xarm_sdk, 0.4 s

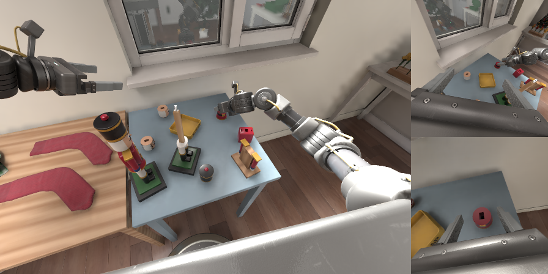R 714 -230 78, 72 12 -68, 16 -99 0, 76. L 593 184 362, 62 -62 -48, -74 -67 -8, 110. Base. Camera 125 -16 609, 61 -13 -78, -20 -98 0
right.set_servo_cartesian([713.6, -230.4, 78.1, 179.8, -47.0, 9.6])
right.set_gripper_position(587)
left.set_servo_cartesian([592.6, 183.5, 362.3, -170.2, -61.0, -56.5])
left.set_gripper_position(850)
base.move(0.0, 0.0, 0.0)

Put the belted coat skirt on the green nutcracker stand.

right.set_servo_cartesian([717.7, -230.9, 69.2, 179.7, -47.1, 9.6])
right.set_gripper_position(541)
left.set_servo_cartesian([592.4, 183.6, 362.3, -170.2, -61.0, -56.5])
base.move(-0.1, 0.0, 0.0)
